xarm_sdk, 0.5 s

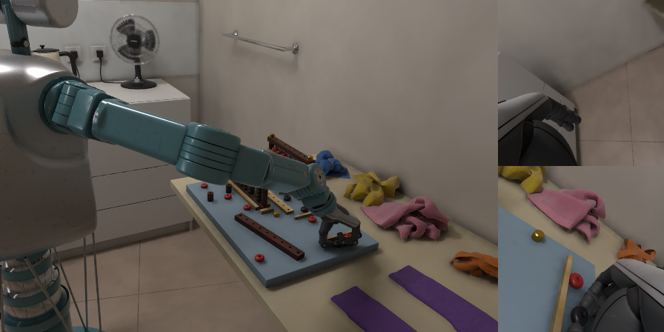R 455 -663 820, 1 0 -100, 72 -69 1, 11, tips 17 28 107, 18 64 108, 6 44 74. L 317 345 825, -14 -1 -99, -99 0 14, 96, tips 15 12 123, 21 -106 124, 4 -106 125. Base. Camera -330 -959 1385, 74 54 -40, 61 -79 4
right.set_servo_cartesian([454.9, -662.8, 820.4, 179.6, -0.3, 46.1])
right.set_gripper_position(97)
right.move_thumb(17.3, 27.7, 106.8)
right.move_index(17.6, 63.7, 108.2)
right.move_middle(6.4, 43.7, 74.2)
left.set_servo_cartesian([317.4, 344.8, 824.7, 172.0, -0.3, -89.9])
left.set_gripper_position(850)
left.move_thumb(15.1, 12.0, 123.1)
left.move_index(21.2, -105.6, 124.2)
left.move_middle(4.1, -106.2, 125.3)
base.move(0.0, 0.0, 0.0)

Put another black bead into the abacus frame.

right.set_servo_cartesian([456.1, -655.9, 835.3, 179.7, -0.2, 46.6])
right.set_gripper_position(0)
right.move_thumb(17.3, 33.7, 103.9)
right.move_index(18.5, 57.9, 105.1)
right.move_middle(6.4, 43.7, 71.2)
left.set_servo_cartesian([317.6, 344.8, 824.9, 172.0, -0.3, -89.9])
